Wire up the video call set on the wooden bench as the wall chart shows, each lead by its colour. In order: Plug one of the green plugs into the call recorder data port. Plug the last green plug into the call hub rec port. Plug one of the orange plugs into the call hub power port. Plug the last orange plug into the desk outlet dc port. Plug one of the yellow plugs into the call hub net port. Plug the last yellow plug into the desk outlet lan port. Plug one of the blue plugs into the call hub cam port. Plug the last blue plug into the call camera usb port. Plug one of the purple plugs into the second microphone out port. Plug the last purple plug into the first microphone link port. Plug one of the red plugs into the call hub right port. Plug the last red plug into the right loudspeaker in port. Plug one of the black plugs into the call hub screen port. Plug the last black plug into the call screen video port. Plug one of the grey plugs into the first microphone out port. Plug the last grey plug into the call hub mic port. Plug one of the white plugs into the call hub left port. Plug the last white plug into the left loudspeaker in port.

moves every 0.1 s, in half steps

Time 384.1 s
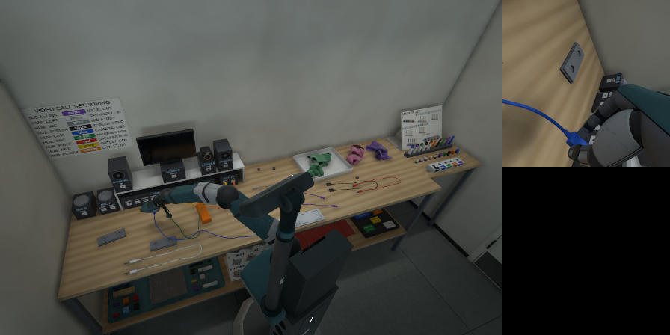C541 R377791493494587548402503482005t515532624i516559626m507545562e481709444

R484600504505498505500
R493576507503500504500
R498550510
R498532512
R498526514500502500500
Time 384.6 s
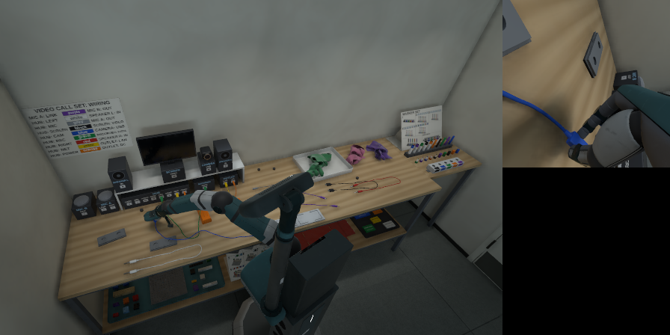C541 R373812495491586550402500481005t515532624i516559626m507545562e476720447

R496524515
R498522514502500502500
R500514512513492504500
R501510508523484507500
R501508506533478507500
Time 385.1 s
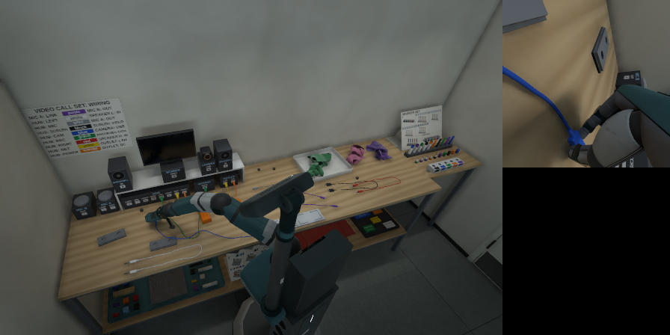C541 R373816498486581557403499477005t516532624i516558625m507545562e475723448

R499508506537474504500
R499506506540472500500
R501506506542472496500
R501504506542474496500
R501506506540476496500
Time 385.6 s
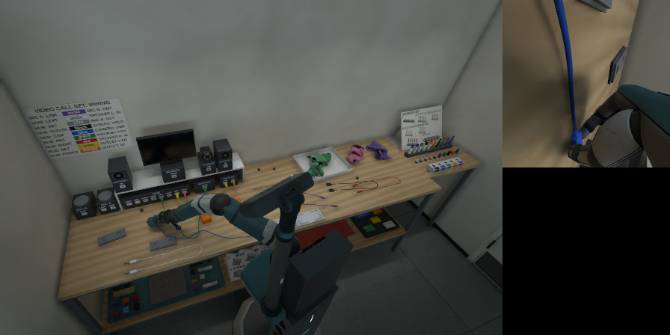C541 R372816500471559575410510457005t516532624i516558625m507545562e474724448

R499506506536480497500
R499506504532482497500
R500504502520490499500
hold
hold
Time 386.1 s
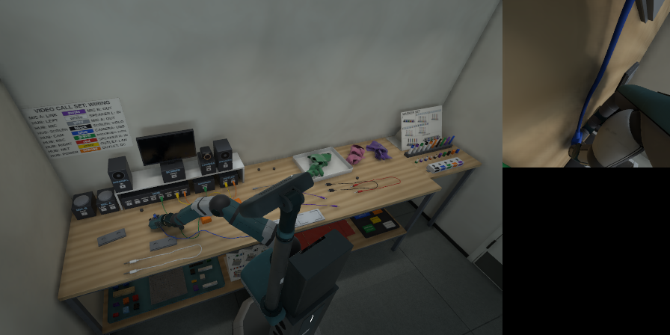C541 R371816502460539583417524449002t516534624i517556625m507545562e474725448

hold
hold
hold
Rt502509498i501491497
Rt502506499i501494498
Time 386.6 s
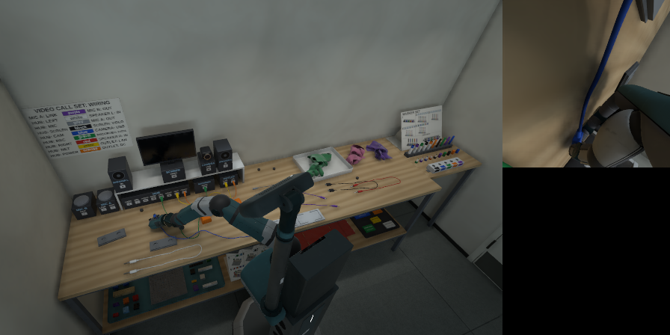C541 R371816502460540583417524449001t516534624i517555625m507545562e474725448

Rt501504499i500496499
Rt500503499i500497499m500499502
Rt500502499i500498499m500499503
Rt499501500i500499500m500499504
Ri500499500m500500504
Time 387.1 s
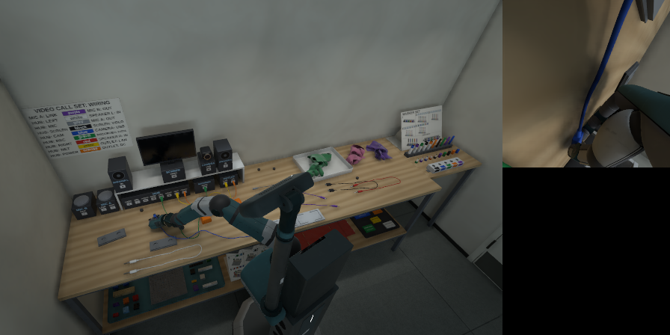C541 R371816502460540583417524449002t517533624i516557625m507544564e474725448

Rt499503499i500497499m500500504
Rt500508497i501492497
Rt501514496i502486495m500500499
Rt502516495i503485494m500500497
R500496502
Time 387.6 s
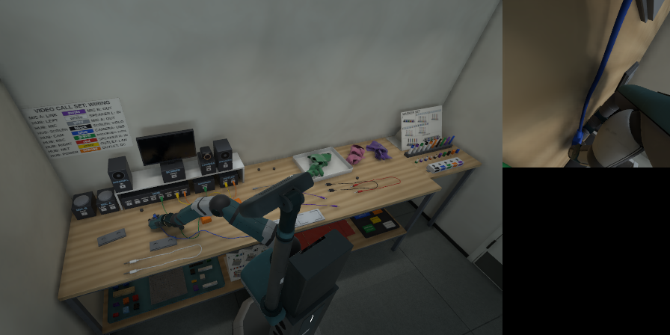C541 R371816502460540583417524449004t516532624i516558625m507544567e474725448

R500478502m500500497
R500460500i502484494m500500497
R500452500m500501498
R500458500
R500474500
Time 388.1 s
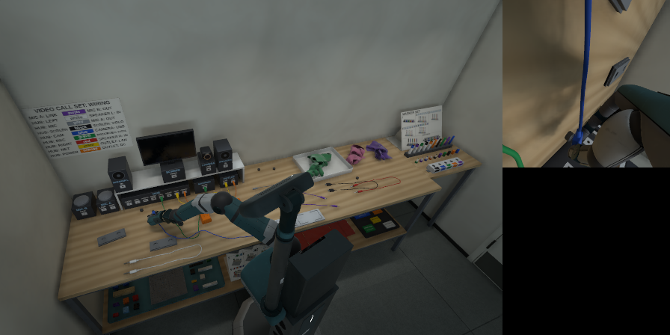C541 R371807502460540583417524449004t516532624i516558625m507545563e476719447

hold
hold
hold
hold
R499478506496504503500
R498458514491508507500
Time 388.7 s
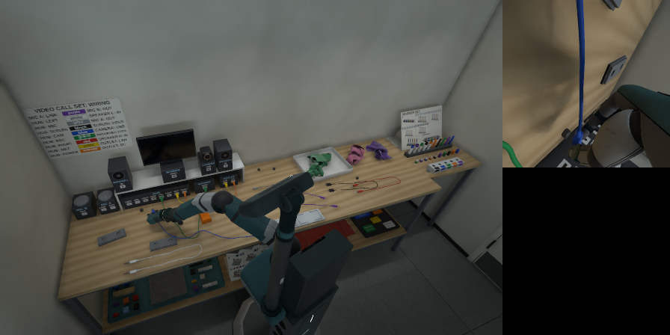C541 R371805502461540583417523450005t516532624i516558625m507545563e477718447

R496458525484514513500
R493474535480518517500
R492500542478518517500
R492520542480516517500
R489530544488514512500
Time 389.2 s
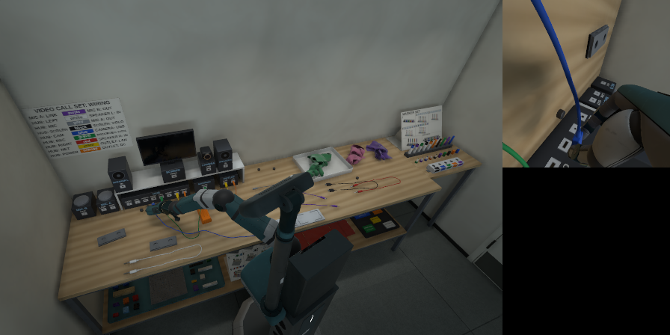C541 R369801511467549580408503460005t516532624i516558625m507545563e477720450

R485536549493510507500
R483530547
R486520541500504502500
R493508523
hold
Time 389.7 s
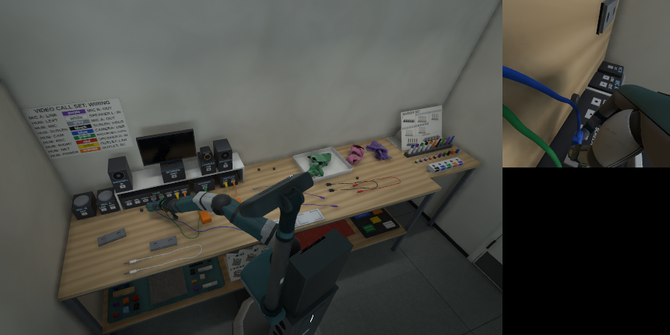C541 R366808522470551581406498466005t516532624i516558625m507545563e475732455

hold
R500500500
hold
R498500502500500498500t501517494i503483493m500500499
R497498505497500494500
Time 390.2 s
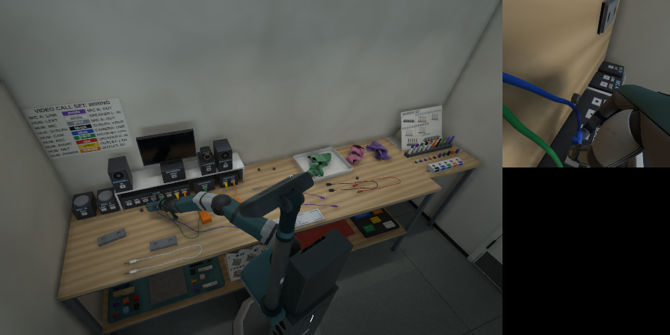C541 R366808522470551581406499466005t516532624i516558625m507545563e475733455

R497496507497500490500
R497498507497500490500
R497498507497500492500
R497500507
R499500506
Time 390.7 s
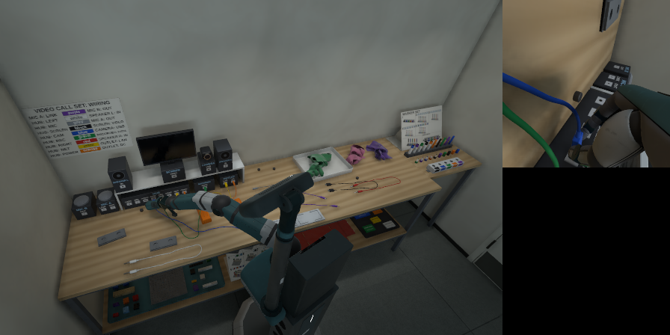C541 R365808523473555579406504466005t515532624i516558625m507545563e474735456

R499500504
R499500504
R497500507
R497498507
R499500506500502500500
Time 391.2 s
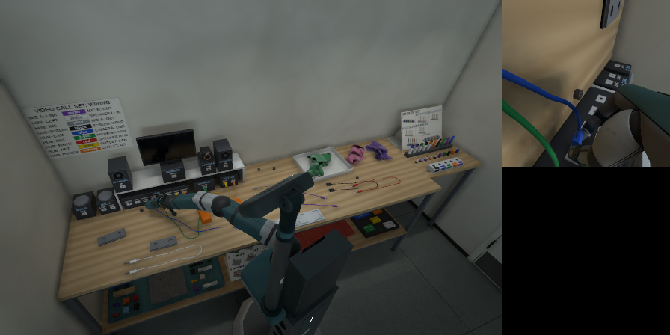C541 R365807525474555579406504466005t515532624i516558625m507545563e474736456

R499500506
hold
R499500504500500500500
hold
hold
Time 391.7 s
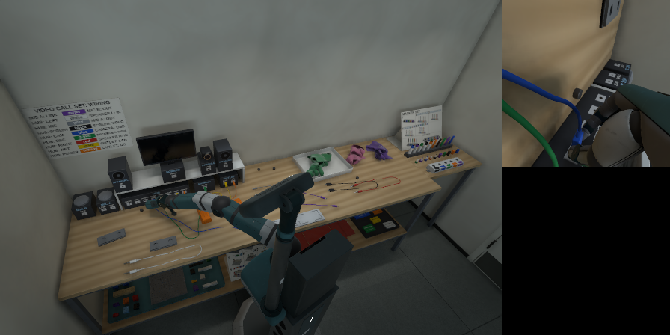C541 R364807525474555579406504466005t516532624i516558625m507545563e474737456

R501502504501500504500
R501502504501502506500
R501504504501502508500
R501502504503502508500
R499502504
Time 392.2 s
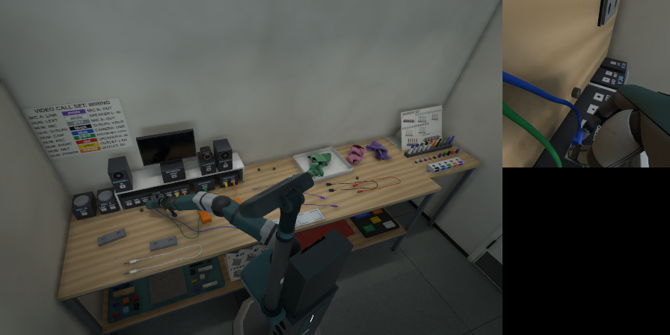C541 R365808525472553580406499467005t516532624i516558625m507545563e474736456

R499502506
hold
R499500506
hold
hold
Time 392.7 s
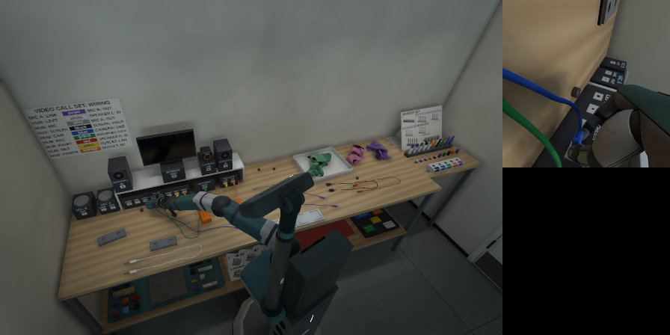C541 R364807525472552580406499467005t516532624i516558625m507545563e474736456

hold
Rt501526490i504476489m500500501
R501502504t502533486i506470484
Ri506469484
R499502506
R497502509t503533485m500500499
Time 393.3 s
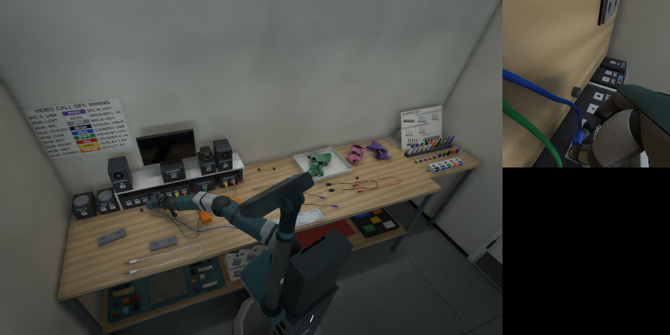C541 R365808525472552580406499467004t515532624i516557625m507545563e474736456

R498502510
R496502513
R496502515
R494500517500502500500
R496502517
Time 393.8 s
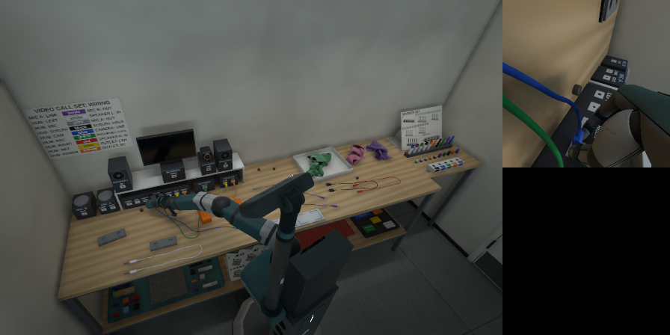C541 R364808526472553580405500468004t516533624i516558625m507545563e474738457

R496502515
R496502515
hold
R496502515
hold
R498502510t501517494i503483493
R500500500500500500500t499500500i500499500
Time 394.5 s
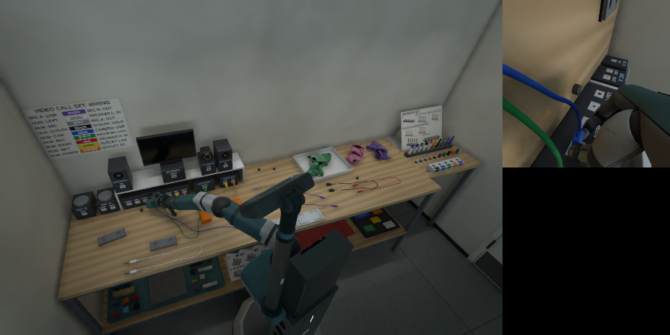C541 R364808527473553580405500468004t516532624i516558625m507545563e474738457

R501500496t500498500i500502500
Rt500496500i499504500
R500500500500500500500t500491500i499510500m500500502
Ri500511500m500497504
R503496493t500496500i500508500m499500505
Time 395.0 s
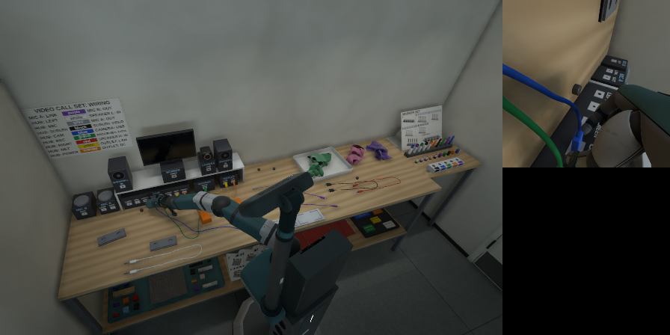C541 R364808527472553580405500468017t515524624i515568626m507544564e474737457

R505486481500498500500i500502500m499500506
R510474470500496500500t500501500m500500506
R513470468m500500502
R516464461500496500500m500500502
R517454453500496500500m500500502
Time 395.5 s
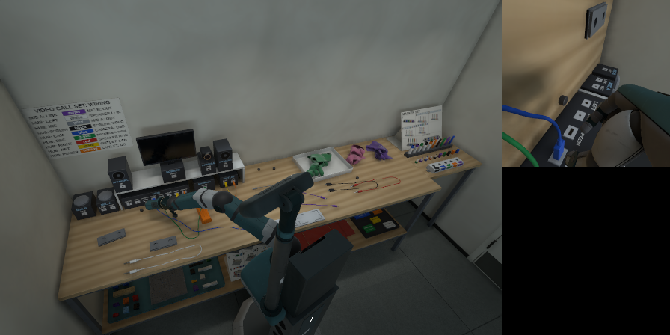C541 R367800517470553579407500465018t515524624i515570626m506544571e476726453

R517452451500496500500m500500503
R516460459500496498500
R510474472m500500502
R504488489
R502498498500500500500
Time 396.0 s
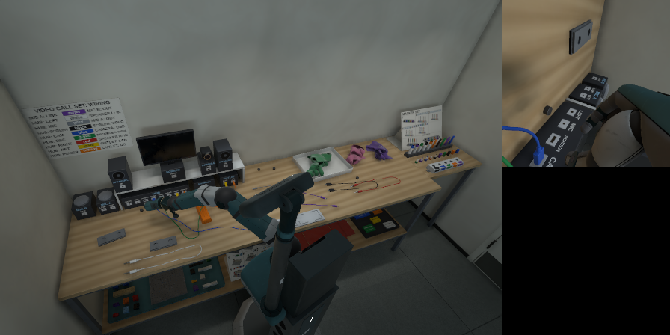C541 R370793509468553578408500462018t515524624i515570626m507543574e480714449

hold
hold
R528492488490504500500t500512500i501488500
R556488471480510499500
R577480460474512500500t500509500
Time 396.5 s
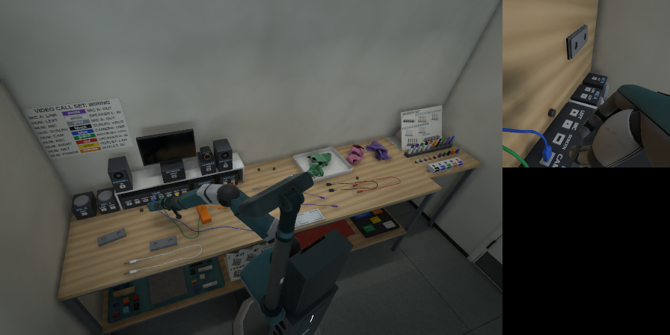C541 R378791505471560575406497466003t515533625i516560626m507543574e483708447

R583482459471514498500t500508498i501491497m500500499
R587482458471516498500t500503500i500498500m499500500
R590482456469518499500t500507497i501492497m500500499
R590482456469518497500t502515494i503484494m500500497
R587482458471518496500t500502499i500498499m500501500
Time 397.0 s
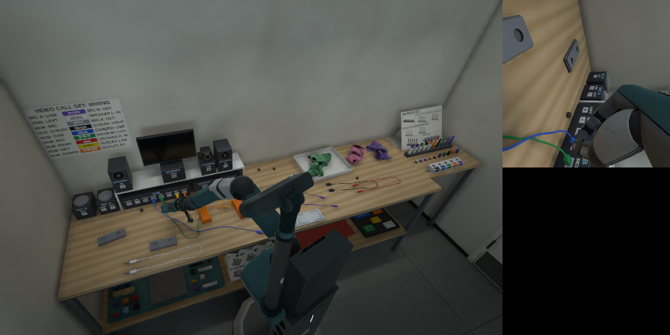C541 R401787493481578560402491482000t516541622i518551623m506543572e497691441

R579484464473518496500t500502500i500499500m500500497
R566488470477514497500t500498501i499502501m500500497
R540494482488510498500
Rt500497501i499504501m500500502
Rm500500502
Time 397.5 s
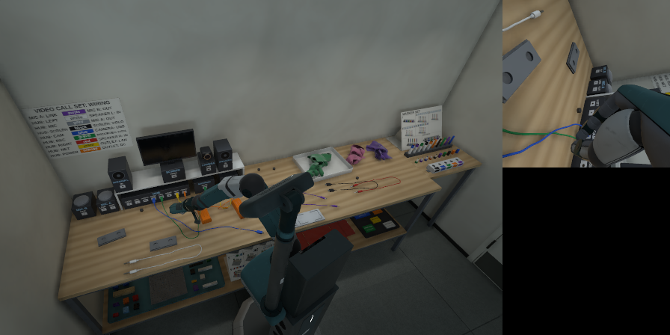C541 R412785487487585551401490491000t515538624i517555625m506544571e506683436

R500500500500500498500i499503501m500500502
Rm500500502
hold
Rm500500502
B500500504
B500500511
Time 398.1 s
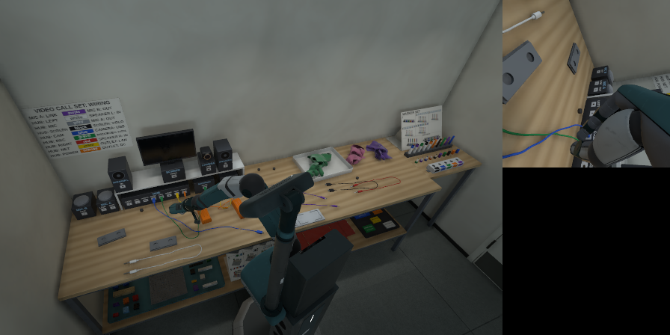C541 R412785487487585551401491491000t515537624i516557626m506544574e506683436

B500500520
B500500528
B500500535
R500500498 B500500542
B500500550
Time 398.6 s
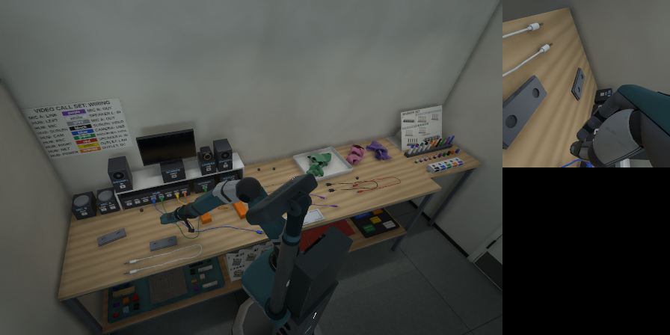C541 R403785468481585549403491478000t515537624i516557626m506544574e503683431

R500500498500500500500 B500500557
B500500562
B500500567
B500500572
B500500577
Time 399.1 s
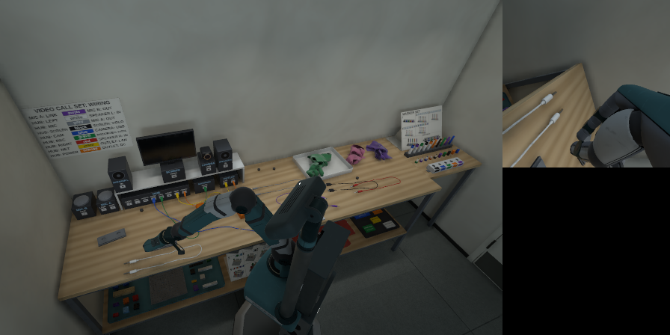C541 R392785429470585543411491455000t515537624i516557626m506544574e498683418

R500500498 B500500579
B500500582
B500500583
B500500585
B500500586
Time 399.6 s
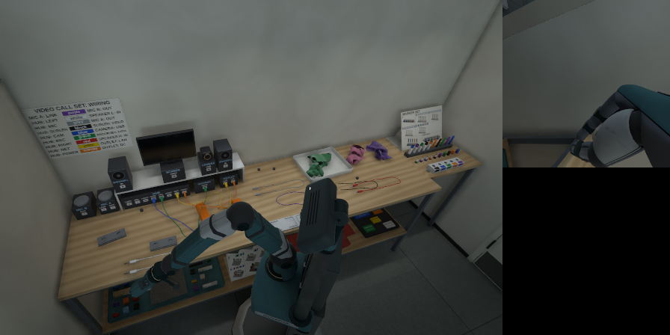C541 R392786378458585531429491430000t515537624i516557626m506544574e496683400

B500500585
B500500584
B500500582
B500500579
B500500575
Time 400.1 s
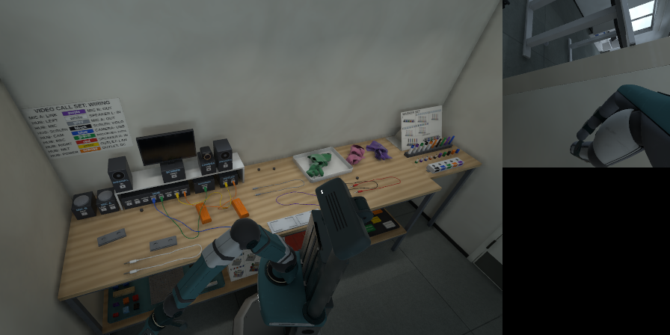C541 R405786334451585519450491414000t515537624i516557626m506544574e500683382

B500500570
B500500566
B500500560
B500500554
R500500502 B500500547
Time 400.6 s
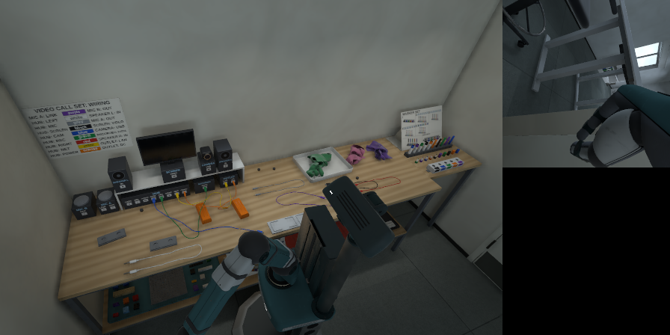C541 R427786299448585506474491404000t515537624i516557626m506544574e507683370

B500500540
B500500533
R498500500 B500500525
B500500516
R498500502 B500500508
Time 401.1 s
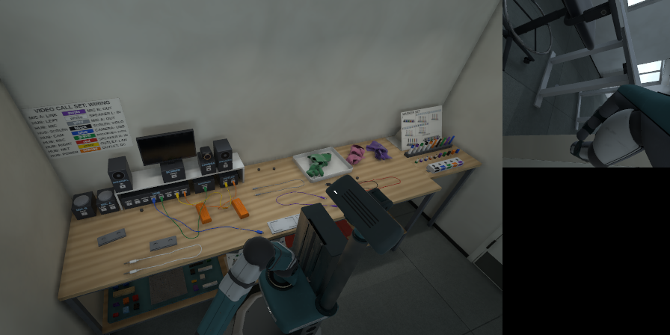C541 R437786287448585501483491402000t515537624i516557626m506544574e511683365

B497500502
B490500500
R502498500 B479500499
B468500500
B458500500
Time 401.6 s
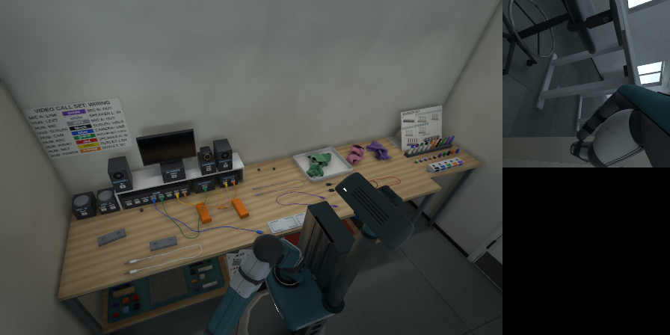C541 R445786289448585501483491402000t515537624i516557626m506544574e518683367

B450500500
B444500500
B438500500
B433500500
B431500500
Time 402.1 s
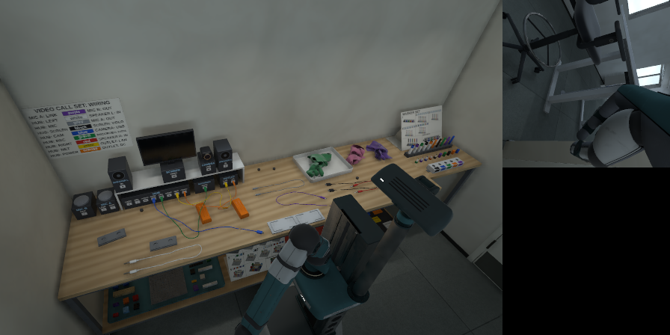C541 R477785301448585501483491402000t515537624i516557626m506544574e547683377

B431500500
B432500500
B435500500
B439500500
B446500500
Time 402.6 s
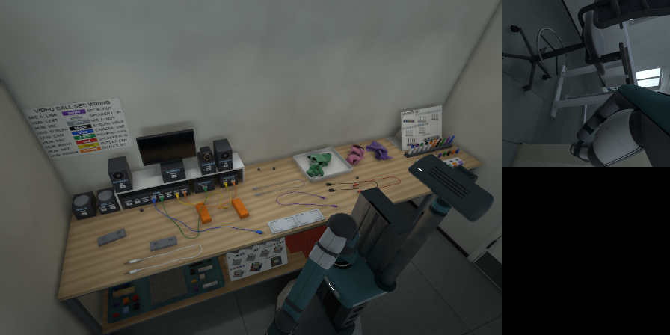C541 R510785312447585501483491402000t515537624i516557626m506544574e580683389

B454500500
B463500500
B472500500
B483500500
hold
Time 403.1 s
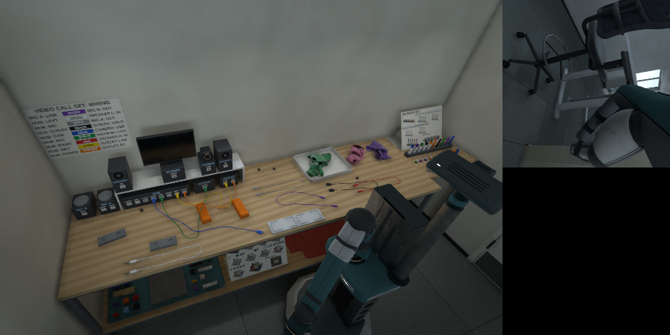C541 R525785318447585501483491402000t515537624i516557626m506544574e597683395

B500500495
B501500486
B500500475
R500498502 B500500466
R498500502 B500500458
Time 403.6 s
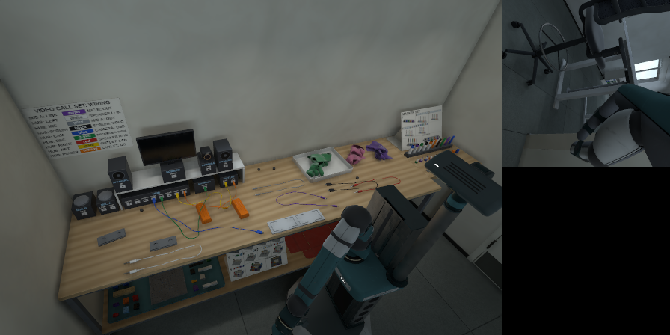C541 R515785327448585505475491404000t515537624i516557626m506544574e595683398

B500500450
B500500442
B500500435
R498500502 B500500430
B500500425
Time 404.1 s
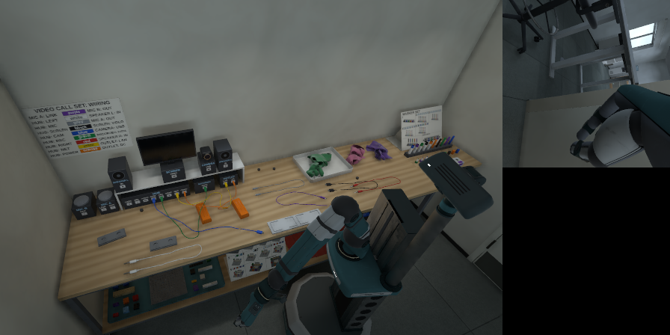C541 R494785359450585517454491412000t515537624i516557626m506544574e588683409

B500500421
B500500418
B500500417
B500500417
B500500417
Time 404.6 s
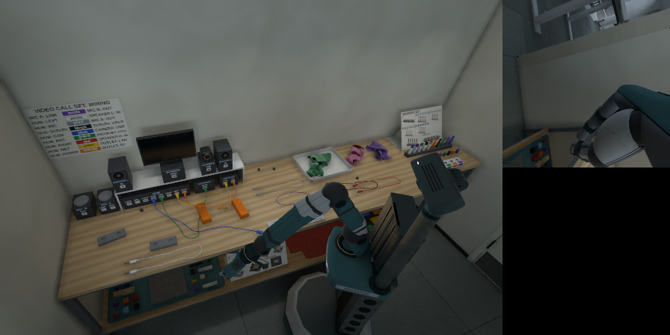C541 R479785402457585530431491428000t515537624i516557626m506544574e583683426

B500500420
B500500423
B500500426
B500500430
B500500437
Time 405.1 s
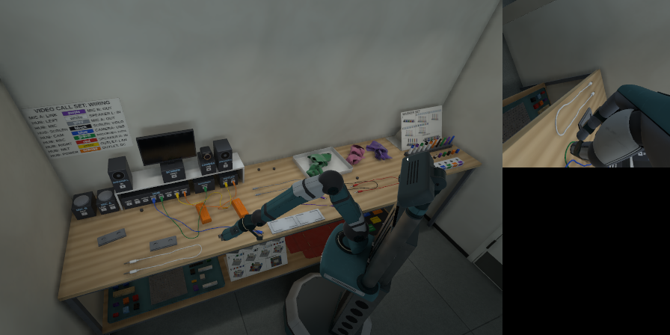C541 R477785449467585541414491450000t515537624i516557626m506544574e584683443

B500500444
R500500500 B500500453
B500500461
B500500469
R500500500 B500500478
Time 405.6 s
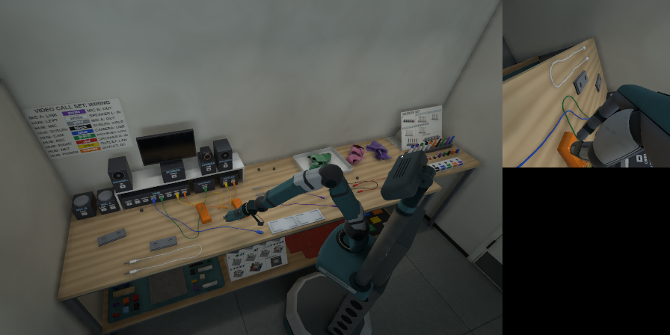C541 R482786476474585546407491465000t515537624i516557626m506544574e586683453

B500500488
R500500498
hold
hold
hold
R530512495489508496500
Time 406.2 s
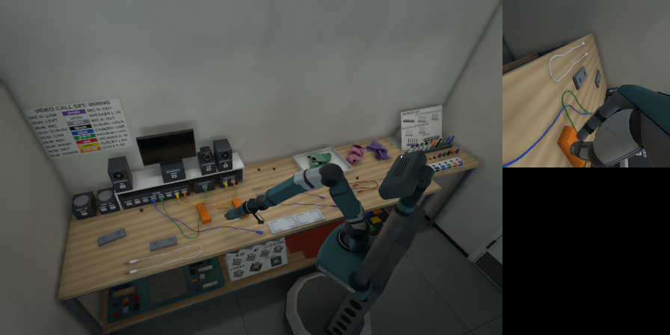C541 R483786479475585546406491467000t515537624i516557626m506544574e586683454

R564528492479518493500
R586536491472526492500
R592540490470530488500
R596542490470532486500
R596542490470532488500
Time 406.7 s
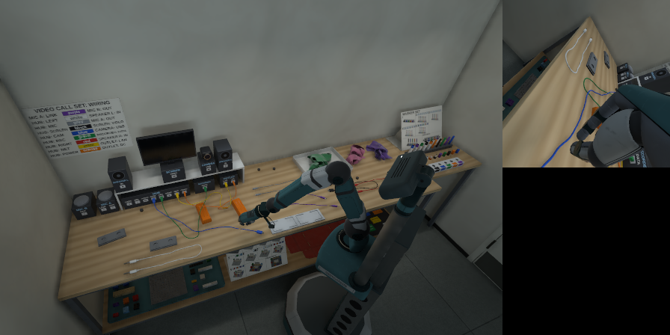C541 R504795476491596528401494491000t515537624i516557626m506544574e593679453

R586538491474530490500
R570532493478526491500
R542520498487516494500
hold
R502500502500500498500
